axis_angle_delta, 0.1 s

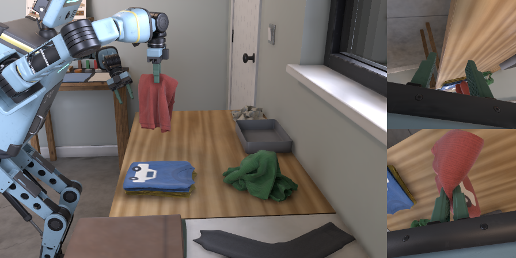R 559 -156 270, -1 0 -100, 18 98 0, 7. L 394 180 96, 34 -57 -75, 91 1 41, 49. Base. Camera 621 -1550 602, 5 93 -36, 100 -5 0

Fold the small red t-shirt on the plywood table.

right position: 0.3 -0.4 0.0; rotation: 0.00 0.00 -1.00 4.5; gripper: 0.8
left position: 0.0 0.0 0.0
